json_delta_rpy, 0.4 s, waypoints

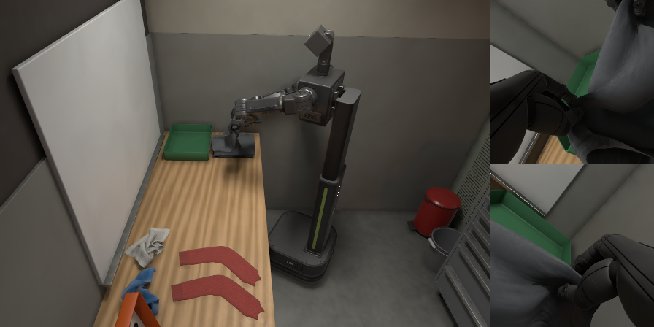R 643 -113 169, 34 20 -92, 85 36 40, 4, tips 13 27 104, 19 43 106, 3 44 107, -11 37 102, -23 40 92. L 561 41 170, 35 19 -92, -94 7 -34, 0, tips 19 -44 100, 20 -54 107, 5 -41 103, -11 -40 103, -23 -43 92. Base. Camera -371 1618 1254, 38 -71 -59, -88 -48 2

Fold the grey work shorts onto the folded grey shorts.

{"right": {"position": {"x": 29.2, "y": 20.3, "z": 47.1}, "rotation": {"roll": -1.8, "pitch": 2.9, "yaw": -0.1}, "grip": 0.00, "thumb": {"thumb_x": 5.9, "thumb_y": 39.9, "thumb_z": -22.7}, "index": {"index_x": -4.9, "index_y": -25.5, "index_z": -14.2}, "middle": {"middle_x": 1.5, "middle_y": -15.4, "middle_z": -9.6}, "ring": {"ring_x": 1.3, "ring_y": -3.7, "ring_z": -2.1}, "little": {"little_x": 0.1, "little_y": 0.2, "little_z": 0.0}}, "left": {"position": {"x": 31.1, "y": 22.3, "z": 46.3}, "rotation": {"roll": -2.0, "pitch": 2.8, "yaw": 2.4}, "thumb": {"thumb_x": -1.1, "thumb_y": -23.5, "thumb_z": -16.3}, "index": {"index_x": -4.5, "index_y": 27.9, "index_z": -13.0}, "middle": {"middle_x": -0.1, "middle_y": 5.1, "middle_z": -3.3}, "ring": {"ring_x": 0.0, "ring_y": -0.4, "ring_z": 0.0}, "little": {"little_x": -0.4, "little_y": -0.4, "little_z": 0.0}}}
